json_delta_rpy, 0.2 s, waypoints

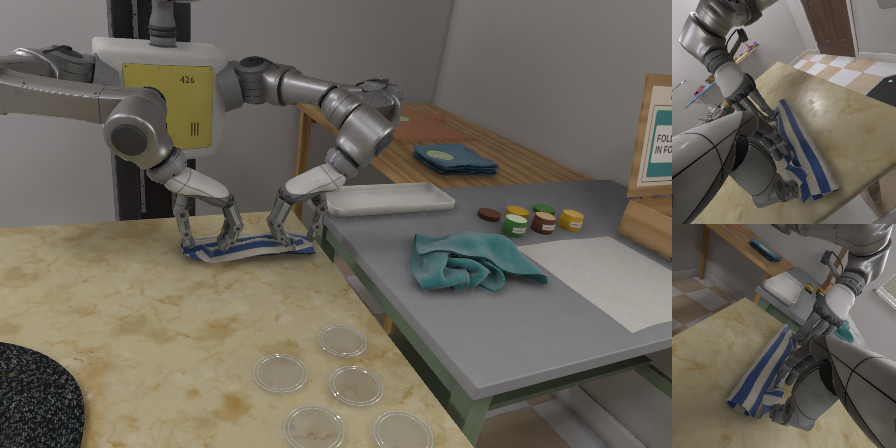R 638 -55 803, 0 0 -100, 15 99 0, 38, tips 14 23 134, 25 78 135, 6 77 136, -11 78 132. L 665 111 805, 0 0 -100, 16 99 0, 38, tips 14 -23 134, 24 -78 135, 7 -78 135, -11 -78 132. Base. Camera 1417 -284 1245, -76 48 -44, 48 87 13

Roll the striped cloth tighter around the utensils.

{"right": {"position": {"x": -1.6, "y": -5.5, "z": 26.5}, "rotation": {"roll": -0.1, "pitch": 0.1, "yaw": 0.0}, "grip": 0.37, "thumb": {"thumb_x": 0.2, "thumb_y": -0.6, "thumb_z": -0.3}, "index": {"index_x": 0.5, "index_y": 0.8, "index_z": 0.5}, "middle": {"middle_x": -0.1, "middle_y": -0.1, "middle_z": 0.8}, "ring": {"ring_x": 0.0, "ring_y": 0.6, "ring_z": 0.0}}, "left": {"position": {"x": 0.4, "y": 6.1, "z": 25.9}, "rotation": {"roll": 0.0, "pitch": 0.1, "yaw": 0.0}, "thumb": {"thumb_x": -0.1, "thumb_y": 0.9, "thumb_z": 0.2}, "index": {"index_x": 0.5, "index_y": -0.1, "index_z": 0.1}, "middle": {"middle_x": 0.0, "middle_y": 0.4, "middle_z": -0.1}, "ring": {"ring_x": 0.0, "ring_y": -0.6, "ring_z": 0.1}}, "base": {"forward": -0.3, "left": 0.6, "turn_left": 0.0}}
